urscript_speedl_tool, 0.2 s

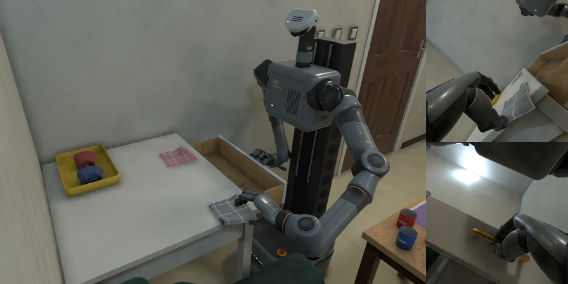R 202 782 1286, -67 18 -72, -17 -98 -9, 0, tips 17 45 121, 24 54 124, 6 47 123, -13 48 120. L 116 647 775, -58 69 43, 37 69 -62, 51, tips 17 -13 124, 27 -80 124, 6 -81 125, -16 -81 121. Base. Camera 1477, 0 46 89, 100 0 0

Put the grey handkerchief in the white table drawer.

speedl(in_tool([0.000, 0.000, 0.000, 0.00, 0.00, 0.00]), a=5) # right
rq_move(255) # right
set_thumb([0.000, 0.000, 0.000]) # right
set_index([0.000, 0.000, 0.000]) # right
set_middle([0.000, 0.000, 0.000]) # right
set_ring([0.000, 0.000, 0.000]) # right
speedl(in_tool([0.014, 0.076, 0.051, 0.52, -0.05, -0.14]), a=5) # left
rq_move(118) # left
set_thumb([0.000, 0.000, 0.000]) # left
set_index([0.000, 0.000, 0.000]) # left
set_middle([0.000, 0.000, 0.000]) # left
set_ring([0.000, 0.000, 0.000]) # left
set_base([0.000, 0.000, 0.00])
